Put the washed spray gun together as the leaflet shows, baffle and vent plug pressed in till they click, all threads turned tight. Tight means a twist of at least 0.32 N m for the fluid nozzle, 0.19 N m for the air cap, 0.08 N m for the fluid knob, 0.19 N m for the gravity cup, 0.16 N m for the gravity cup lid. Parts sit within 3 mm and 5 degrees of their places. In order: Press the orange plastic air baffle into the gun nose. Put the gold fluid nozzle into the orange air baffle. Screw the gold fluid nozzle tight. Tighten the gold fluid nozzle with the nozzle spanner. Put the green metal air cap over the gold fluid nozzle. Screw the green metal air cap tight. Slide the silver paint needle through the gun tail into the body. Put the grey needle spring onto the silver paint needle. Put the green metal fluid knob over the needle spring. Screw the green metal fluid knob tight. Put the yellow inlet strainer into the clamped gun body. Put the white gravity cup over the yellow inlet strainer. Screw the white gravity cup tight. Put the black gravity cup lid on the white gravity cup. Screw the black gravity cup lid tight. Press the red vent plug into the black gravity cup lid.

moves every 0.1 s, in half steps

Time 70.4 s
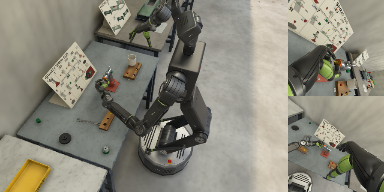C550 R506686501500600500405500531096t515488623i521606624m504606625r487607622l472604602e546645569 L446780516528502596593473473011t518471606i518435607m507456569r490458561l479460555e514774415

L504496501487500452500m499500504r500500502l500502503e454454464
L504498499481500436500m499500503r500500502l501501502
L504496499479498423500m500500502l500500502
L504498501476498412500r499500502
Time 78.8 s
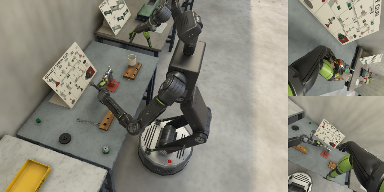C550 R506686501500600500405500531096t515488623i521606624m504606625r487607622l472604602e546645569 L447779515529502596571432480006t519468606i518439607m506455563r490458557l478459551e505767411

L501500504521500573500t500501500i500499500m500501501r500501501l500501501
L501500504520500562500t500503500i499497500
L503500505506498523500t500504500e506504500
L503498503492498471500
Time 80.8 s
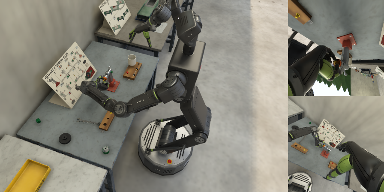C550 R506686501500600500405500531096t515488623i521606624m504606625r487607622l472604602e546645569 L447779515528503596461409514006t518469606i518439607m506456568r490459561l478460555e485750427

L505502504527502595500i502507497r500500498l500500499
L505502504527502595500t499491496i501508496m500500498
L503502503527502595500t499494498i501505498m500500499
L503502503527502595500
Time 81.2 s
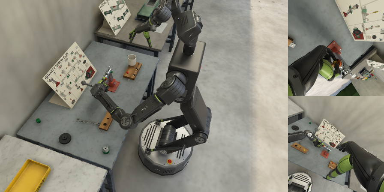C550 R506686501500600500405500531096t515488623i521606624m504606625r487607622l472604602e546645569 L447779515528502596529405494005t518468606i518440607m506456566r490459559l478460554e495758413

L503502505527502595500t499496498i501504498m500500501r500500501l501500501e555542470
L503502505527502593500t499497499i500503499m500500502
L503502505524502584500t500499500i500501500m500500501l500500501
L503502505521500573500t500501500i500499500m500500499r500500499l499500499e559554526
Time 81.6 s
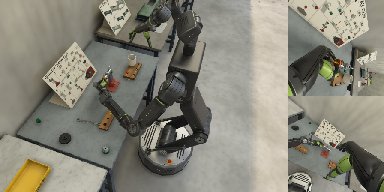C550 R506686501500600500405500531096t515488623i521606624m504606625r487607622l472604602e546645569 L446779516529502596581446477005t519468606i518439608m506456568r490459560l479460555e506767409

L503502505517500563500t500503500i500497500e567564551
L501502502512498539500t499504500
L502502501504498514500
Li500499500
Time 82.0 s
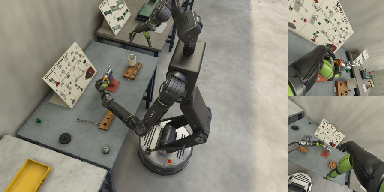C550 R506686501500600500405500531096t515488623i521606624m504606625r487607622l472604602e546645569 L446780516528502596593473473010t518471606i518437607m506456566r490459559l478460553e515775416

L502498501
L502498501499500498500
L504496501493500475500
L504496501487498450500i500499500l501500501
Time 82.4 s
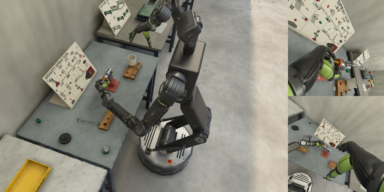C550 R506686501500600500405500531096t515488623i521606624m504606625r487607622l472604602e546645569 L447780516529502596590466474011t518472606i518436607m506456566r490459559l478460553e513773414

L504496501484498435500t500500501m500500501r500500501
L506496502479498421500
L504496501474498411500t501500501
L503494503473498407500
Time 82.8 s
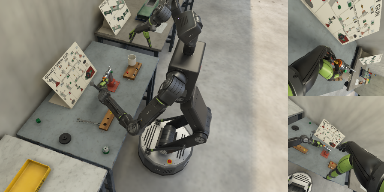C550 R506686501499600500405500531096t515488623i521606624m504606625r487607622l472604602e546645569 L447780516528501596558420484010t518471606i518435608m506456567r490459560l478460554e502764411

L503494503473498407500
L505494504473500407500
L503494503475500405500t499499500m500500507r500501506l501501505
L503494503475500405500t500496499i500503499m500500506r500501505
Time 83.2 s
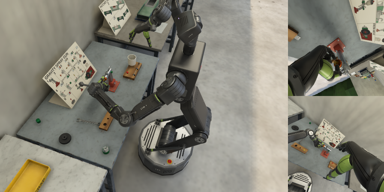C550 R506686501499600500405500531096t515488623i521606624m504606625r487607622l472604602e546645569 L447779515527502596492400504010t518471607i518435608m506456569r490459561l479460556e491756421

L503494503475500407500t500495498i500504499m500500502r500500502l500500501
L503494503477500414500m500500498r500499498
L505496504479500421500t500496498i500503499l500500498
L505498504490500462500t500495498i500503499m500500498r500500498l500500498
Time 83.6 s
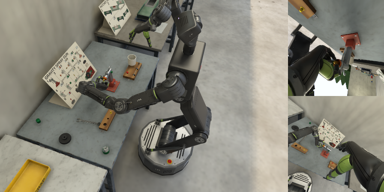C550 R506686501499600500405500531096t515488623i521606624m504606625r487607622l472604602e546645569 L447779515528502596435427521006t517469606i518439607m506456571r490459563l478460557e483748437

L505500504506500523500t501494498m500500498
L506502502518502566500t501494498i500504498m500500498r500500498
L506502502524502584500t501494498i501505498m500500498l501499499
L506502502526502591500t500493497i501506497r499499498
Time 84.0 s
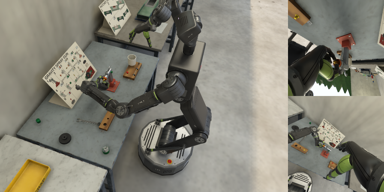C550 R506686501499600500405500531096t515488623i521606624m504606625r487607622l472604602e546645569 L447779515528503596464407513005t518468606i518439607m506456568r490459561l478460555e487753428

L506504502527502595500t500492497m500500498l500499499
L505504504527504595500i501507496l500500499e551536440
L503504503527504595500t500491496i501508496r500499499l500500499
L503504503527502595500i502508496m500499499r500499498l500500499
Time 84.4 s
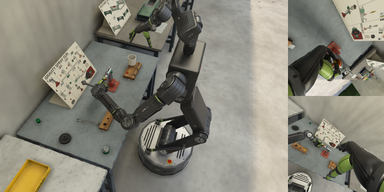C550 R506686501499600500405500531096t515488623i521606624m504606625r487607622l472604602e546645569 L447779516528502596532406493005t518468606i518439607m507456566r490458559l478459554e497760415

L503504503528502596500t500490495i502509495l500500498
L503504503527502593500t500493497i501507497r500500499l500500499
L501502504522500581500t500498499i500502499m500501500r500500501l500500501
L501502502519500570500t500502500i500499500m500501501
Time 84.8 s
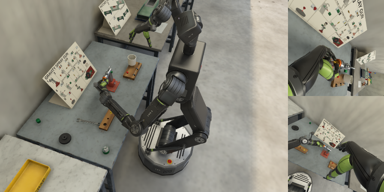C550 R506686501500600500405500531096t515488623i521606624m504606625r487607622l472604602e546645569 L447779516529501596578442477006t518468606i518439607m506455565r490458558l478459553e509770412

L501502502514500552500t500503500i500497500r500500501e532530518
L503500503503498505500e493492490
L504498501489498459500e461462468
L504496501483498437500i499498500
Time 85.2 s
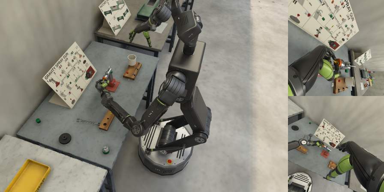C550 R506686501500600500405500531096t515488623i521606624m504606625r487607622l472604602e546645569 L447780516529501596588459474009t518470606i518437607m507456566r490458559l478459554e509769411

L504498501479498423500t499501500
L504496501474498411500
L504496501473498407500t500501501
L504494501473498407500t500500501
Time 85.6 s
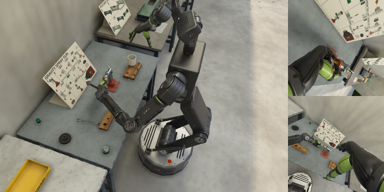C550 R506686501499600500405500531096t515488623i521606624m504606625r487607622l472604602e546645569 L447780516528501596541410489011t517471606i518435607m507456566r490458559l478459554e498760412

L504494501473498407500m500500503r500500502l500500501
L503494503473498407500m500500508r500502507l501502506
L503494503475500405500t500496499i500504499m500500506r500502505l501502505
L503494503477500408500i501504499m500500501r500501501l501501501
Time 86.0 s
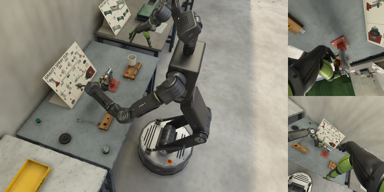C550 R506686501499600500405500531096t515488623i521606624m504606625r487607622l472604602e546645569 L447779515527502596473404510010t517471606i518436607m507457573r490460564l478461559e487752424

L503494503476500416500t501496498m500500497
L503496503478500425500t501495498i500503499r500499498l501499498
L505498504492500469500t501495498i500503499m500500498r500499498l500499498
L505500504510500530500t501494498i500503499m500499498r500499498e508510467
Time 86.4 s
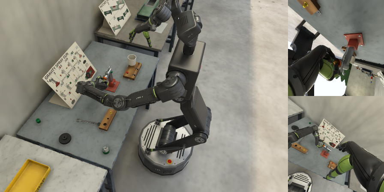C550 R506686501500600500405500531096t515488623i521606624m504606625r487607622l472604602e546645569 L447778516528503596433429522006t517469606i518439606m507457570r490459562l479460556e482747438

L506502502520502566500t501493498i501504499r500500498l500500498
L506502500524502584500t501493498i501506498m500500498r500500498
L506504502526502591500t500492497
L505504504527502593500i501507496m500500498l500499499
